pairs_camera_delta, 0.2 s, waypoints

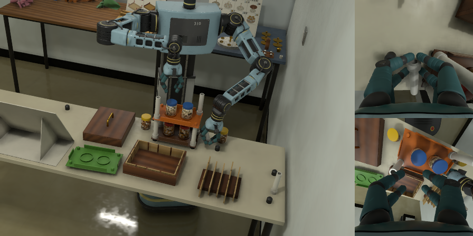R -29 -139 1868, -8 82 56, 98 -2 18, 34, tips 19 -25 131, 19 25 131, -19 25 131, -19 -25 131. L 153 113 1978, -25 82 52, -97 -22 -13, 2, tips 18 12 128, 19 -6 126, -19 -16 130, -19 17 130. Base. Camera 1247, 9 -82 -56

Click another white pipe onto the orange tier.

R: position x=+0 y=+0 z=+0 grip=+1 thumb thumb_x=+0 thumb_y=+0 thumb_z=+0 index index_x=+0 index_y=+1 index_z=+0 middle middle_x=+0 middle_y=-1 middle_z=+0 ring ring_x=+0 ring_y=+0 ring_z=+0 | L: position x=+1 y=+0 z=-8 rotation rx=+0.0 ry=+1.3 rz=+0.3 grip=+1 thumb thumb_x=+0 thumb_y=-1 thumb_z=+0 index index_x=+0 index_y=+0 index_z=+0 middle middle_x=+0 middle_y=+11 middle_z=-3 ring ring_x=+0 ring_y=-11 ring_z=-4 | base forward=+0 left=+0 turn_left=+0.0
